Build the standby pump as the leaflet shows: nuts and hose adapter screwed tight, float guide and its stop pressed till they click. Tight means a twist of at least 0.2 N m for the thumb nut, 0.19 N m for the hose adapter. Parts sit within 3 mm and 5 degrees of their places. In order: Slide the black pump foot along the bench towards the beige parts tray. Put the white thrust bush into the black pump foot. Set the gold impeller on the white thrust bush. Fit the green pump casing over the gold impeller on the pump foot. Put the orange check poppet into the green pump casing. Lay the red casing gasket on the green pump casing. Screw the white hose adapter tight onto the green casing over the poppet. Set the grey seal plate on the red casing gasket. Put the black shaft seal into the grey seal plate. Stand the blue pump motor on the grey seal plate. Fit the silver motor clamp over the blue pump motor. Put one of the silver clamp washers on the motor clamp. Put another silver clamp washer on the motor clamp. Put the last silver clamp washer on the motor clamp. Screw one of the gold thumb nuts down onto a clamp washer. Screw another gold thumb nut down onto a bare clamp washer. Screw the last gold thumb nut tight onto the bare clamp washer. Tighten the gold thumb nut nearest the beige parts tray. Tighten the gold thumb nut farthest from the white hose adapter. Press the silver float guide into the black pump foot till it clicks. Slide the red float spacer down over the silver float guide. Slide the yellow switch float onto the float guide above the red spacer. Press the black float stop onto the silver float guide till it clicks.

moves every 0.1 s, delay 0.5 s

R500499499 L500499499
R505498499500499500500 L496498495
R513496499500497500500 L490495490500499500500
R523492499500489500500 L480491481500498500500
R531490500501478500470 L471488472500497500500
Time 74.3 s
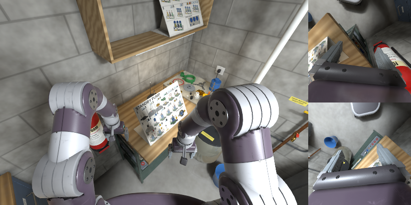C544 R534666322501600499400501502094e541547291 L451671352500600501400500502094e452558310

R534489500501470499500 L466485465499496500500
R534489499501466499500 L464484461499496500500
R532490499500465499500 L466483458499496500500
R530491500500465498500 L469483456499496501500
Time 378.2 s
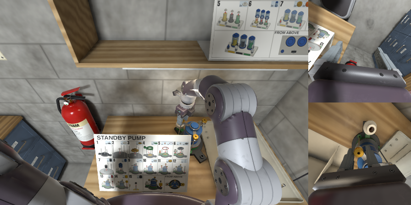C544 R541650364500600500562500578035e545556306 L405651279500600500404500472094e445539262

R500499499500448500500
R501499499500448500500
R501500499500449500500
R501500499501449499500
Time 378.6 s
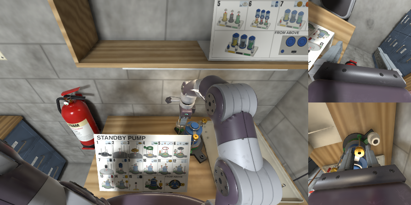C544 R541649364501600500488500599035e545556305 L405651279500600500404500472094e445539262

R500499499501448499500
R500499499500448500500
R501499499500449500500
R501499499500449499500
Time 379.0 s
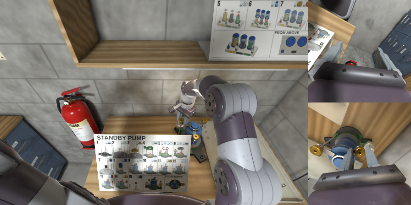C544 R541649364500600500422500562035e545556305 L405651279500600500404500472094e445539262

R500499499501449499500
R500499499501449500500
R501499499500448500500
R501499499500448499500
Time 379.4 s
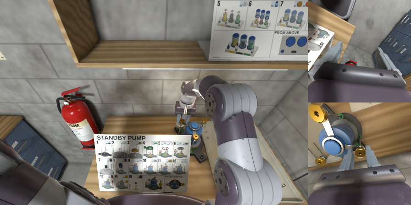C544 R541650364500600500401500489035e545556305 L405651279500600500404500472094e445539262

R501500500501449499500
R500500499501449499500
R500499499500448500500
R500499499500448500500
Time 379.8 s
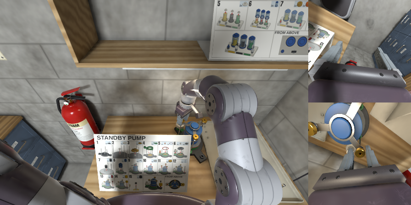C544 R541649364500600500437500423035e545556305 L405651279500600500404500472094e445539262

R501499499501449499500
R501499499501449499500
R501499499500449500500
R501499499500449500500
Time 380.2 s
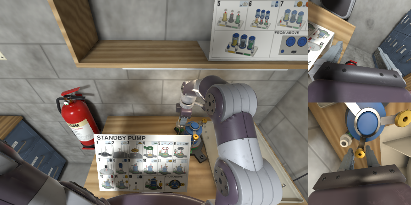C544 R541650364500600500510500400035e545556305 L405651279500600500404500472094e445539262

R500499499501452500500
R500500499501470500500
R501500499500489500500
R501499499
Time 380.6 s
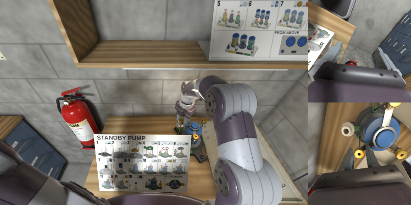C544 R541649364501600500577500436035e545556305 L405651279500600500404500472094e445539262

hold
R500499500500504500465
R500499499500522500500
R503499499500542500500
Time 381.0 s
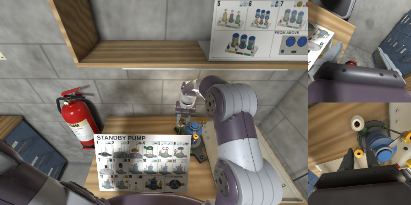C544 R541650364500600500599500487035e545556305 L405651279500600500404500472094e445539262

R503499499500550500500
R503499499500552500500
R502499499500552500500
R502499499500552501500
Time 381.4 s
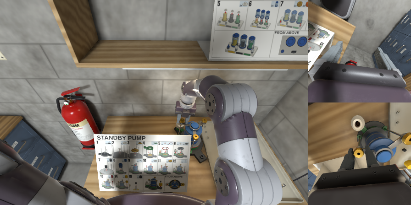C544 R541649364500600500598500481026e545556305 L405651279500600500404500472094e445539262

R502499499500552501500
R503499499500552501500
R503499499500552500500
R503499499499552500500
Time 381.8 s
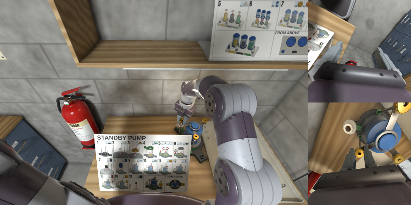C544 R541649364501600500559500420026e545556305 L405651279500600500404500472094e446539262

R503499499499552501500
R502499499500552501500
R502499499500552500500
R503499499499552500500
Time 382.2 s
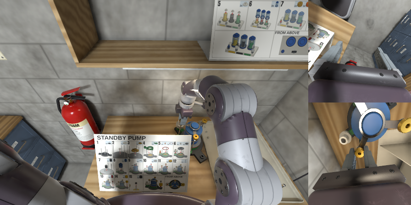C544 R541650364500600500486500401026e545556305 L405651279500600500404500472094e445539262

R503499499499552501500
R503499499500552501500
R503499500500552500500
R503499500500552500500
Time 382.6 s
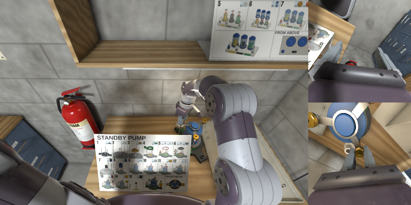C544 R541650364500600500420500440026e545556305 L405651279500600500404500472094e445539262

R503499500500551501500
R503499500500551501500
R503499499500552500500
R503499499500552500500
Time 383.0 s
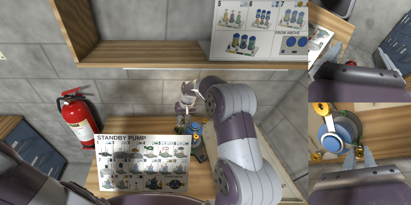C544 R541650364500600500401500513026e545556305 L405651279500600500404500472094e446539262

R503499499500552500500
R503499499500553500500
R502499499500552500500
R501499499500549500500
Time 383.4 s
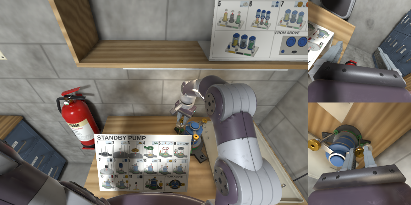C544 R541650364500600500438500579026e545556305 L405651279500600500404500472094e446539262

R501499500500541501500
R501499500500532501500
R501499500500527500500
R501499500500526500500
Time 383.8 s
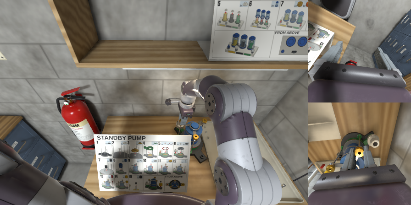C544 R541650364500600500512500599024e545556305 L405651279500600500404500472094e445539262

R501499500500526500500
R501499501500526500500
R502499501500527500500
R502499501500525500500
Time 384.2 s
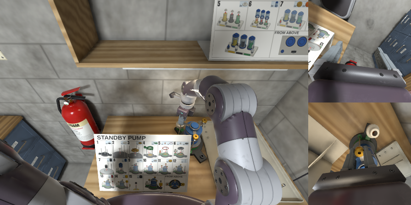C544 R541650364500600500564500577024e545556306 L405651279500600500404500472094e445539262

R502499501500515500500
hold
hold
R501500500
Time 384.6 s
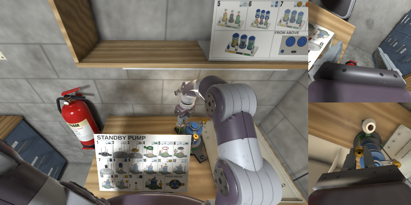C544 R541650364500600500589500546024e545556306 L405651279500600500404500472094e445539262

hold
hold
hold
R501500500500500500500
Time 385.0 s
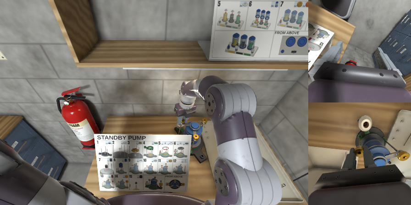C544 R541650364501600500596499529024e545556306 L405651279500600500404500472094e445539262

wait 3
R501499500500496500511
R501499500501478500500
R502500500501458500500
R502499500500449500500
R501499500500447500500
R500499499500447500500
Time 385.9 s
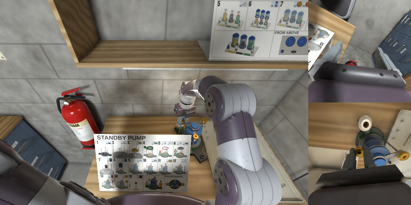C544 R541650364501600500596499529029e545556306 L405651279500600500404500472094e445539262

R500500499500447499500
R500499499501447499500
R501499499500447500500
R501499499500447500500
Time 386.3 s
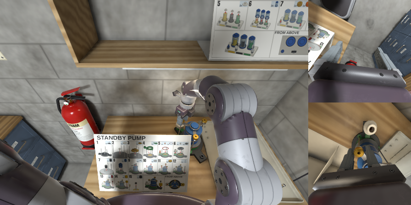C544 R541650364500600500561500579035e545556305 L405651279500600500404500472094e445539262

R501500499500448500500
R500500499500448500500
R500499499501447499500
R500499499501447499500
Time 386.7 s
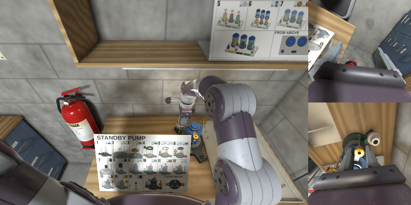C544 R541650364501600500485500599035e545556305 L405651279500600500404500472094e445539262

R501499499500447500500
R501499499500447500500
R501499499500447499500
R500499499500447499500
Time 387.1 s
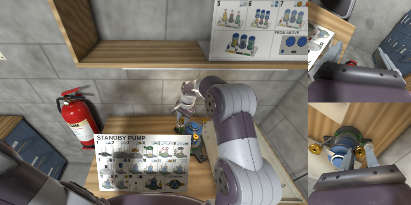C544 R541650364500600500419500559035e545556305 L405651279500600500404500472094e445539262

R500499499500451500500
R501500499501470500500
R501500499501490500500
hold
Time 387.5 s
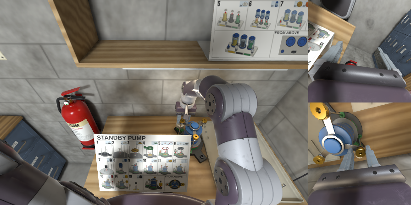C544 R541650364500600500402500483035e545556305 L405651279500600500404500472094e445539262

hold
R500499499500513500465
R500499499500527500500
R502499501500532500500
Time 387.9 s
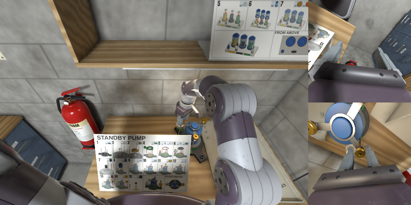C544 R541650364500600500426500432035e545556305 L405651279500600500404500472094e445539262

R502499501500532500500
R502499501500532500500
R502499501500530500500
R502499501500523500500
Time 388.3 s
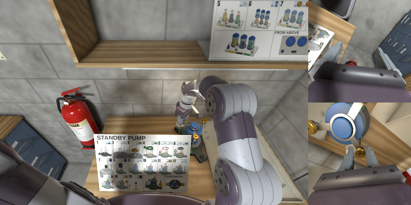C544 R541650364500600500418500442026e545556305 L405651279500600500404500472094e445539262

R502499501501516500500
R503499501501512500500
R503499501500511500500
R503499500500511500500
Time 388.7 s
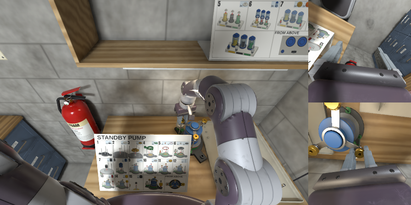C544 R541650364501600500401500486026e545556306 L405651279500600500404500472094e445539262

R503499500500512500500
R503499499500519500500
R503499499500528500500
R503499499500531500500
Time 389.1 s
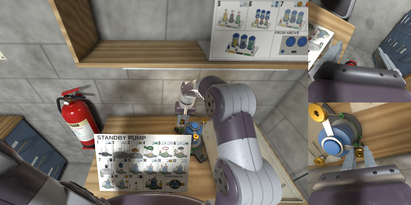C544 R541650364501600500400501510026e545556306 L405651279500600500404500472094e445539262

R503499499500531500500
R503499499500532500500
R503499499500531501500
R503499499500524501500
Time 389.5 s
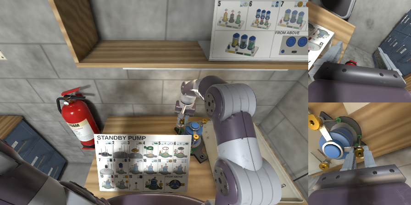C544 R541650364500600500406500534025e545556305 L405651279500600500404500472094e445539262

R503499499500516500500
R503499499500512500500
R503499499500511500500
R503499499500511500500
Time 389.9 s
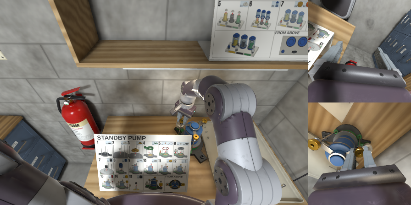C544 R541650364500600500432501573024e545556305 L405651279500600500404500472094e445539262

R503499499500511500500
R503499499500511500500
R503499499500511500500
R503499499500511500500
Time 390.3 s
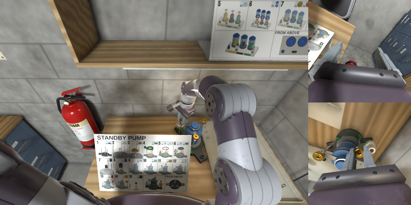C544 R541650364500600500451500587024e546556306 L405651279500600500404500472094e445539262

R503499499500511500500
R503499499500511500500
R503499499500512500500
R503499499500520500500
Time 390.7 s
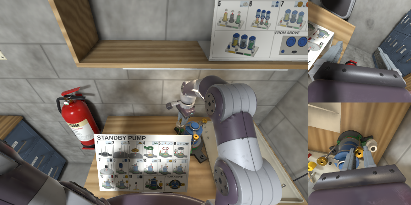C544 R541650364500600500465500594024e546556305 L405651279500600500404500472094e445539262

R503499499500527500500
R503499499500523500500
R503499499500515500500
R503499499500511500500
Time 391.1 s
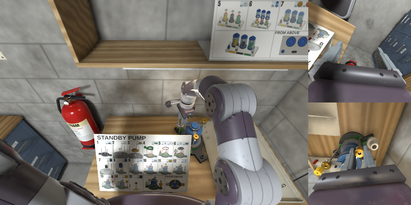C544 R541650364500600500480500598024e546556305 L405651279500600500404500472094e445539262

R503499499500511500500
R503499499500512500500
R503499499500513500500
R502499499500520500500
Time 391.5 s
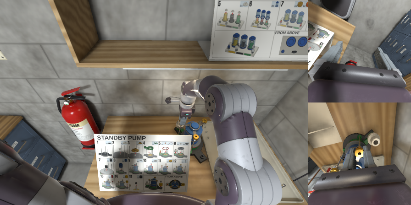C544 R541650364500600500512500599024e545556305 L405651279500600500404500472094e445539262

R502499499500526500500
R503499499500523500500
R503499499500516500500
R503499499500512500500
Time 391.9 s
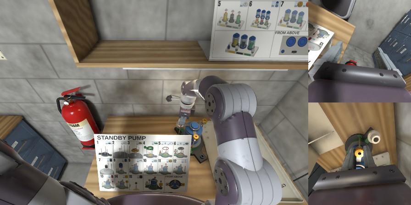C544 R541650364500600500528500596024e545556305 L405651279500600500404500472094e445539262

R503499499500511500500
R502499499500511500500
R502499499500511500500
R502499499500511500500
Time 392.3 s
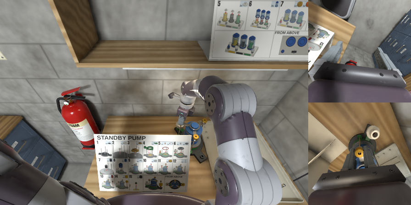C544 R541650364500600500556500583024e545556305 L405651279500600500404500472094e445539262

R503499499500511500500
R503499499500512501500
R503499499500512501500
R503499499500511500500
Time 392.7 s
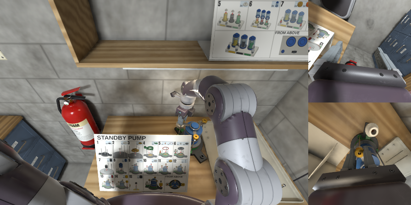C544 R541650364501600500569499573024e545556305 L405651279500600500404500472094e445539262

R503499499500512500500
R502499499500520500500
R503499499500526500500
R503499499500519500500
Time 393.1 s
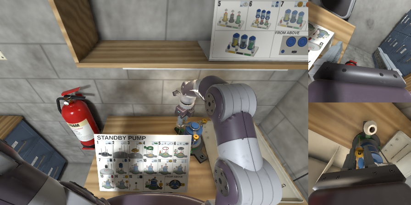C544 R541650364500600500580500560024e546556305 L405651279500600500404500472094e446539262

R501499499500496500500
R501499500
hold
hold
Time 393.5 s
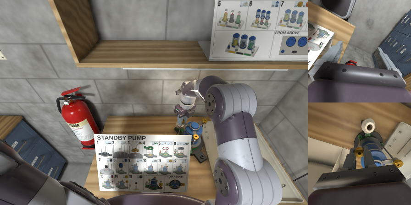C544 R541650364500600500592500540025e545556305 L405651279500600500404500472094e445539262

hold
R501499500500500500514
hold
hold
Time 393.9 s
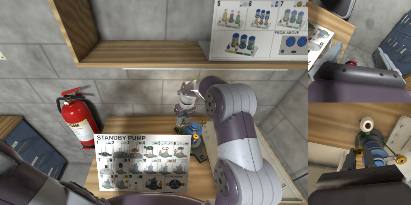C544 R541650364500600500592500539025e545556305 L405651279500600500404500472094e445539262

R501500499
R501499499
R500492498
R500485498501499500500
R503485494501495500500
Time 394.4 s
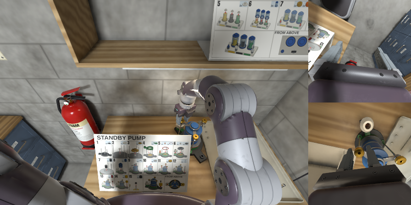C544 R541650364500600500592500539039e545556305 L405651279500600500404500472094e445539262

R506488490500490500500
R509491488500481500500
R510494487500471499500
R511496487500466499500
R511497488500463500500
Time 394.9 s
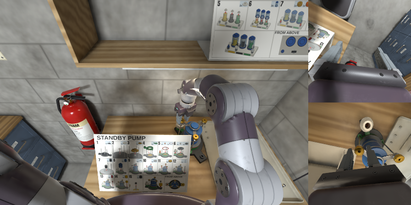C544 R541646363500600501591500540039e545554303 L405651279500600500404500472094e445539262

R511497490500463500500
R511497491500463499500
R511498492500462499500
R511498494500462499500
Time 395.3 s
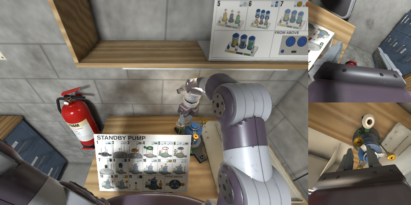C544 R544643358500600501573499569039e547550298 L405651279500600500404500472094e445539262

R512498496500463499500
R512499496500462499500
R511499497500462499500
R512499498500463499500
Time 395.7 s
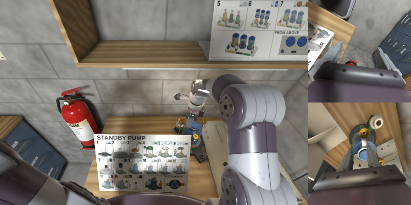C544 R549642354500600501525499597039e549548295 L405651279500600500404500472094e445539262

R512498499500462499500
R512499500500462500500
R511500501500463500500
R511500501500462499500
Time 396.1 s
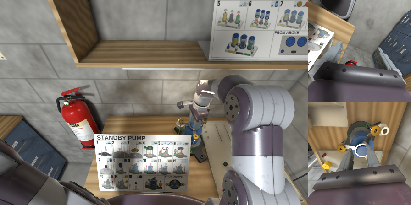C544 R554642353500600501468499595039e551548293 L405651279500600500404500472094e445539262

R512499502500462499500
R512500503500462499500
R512500504501463499500
R512500505501463499500
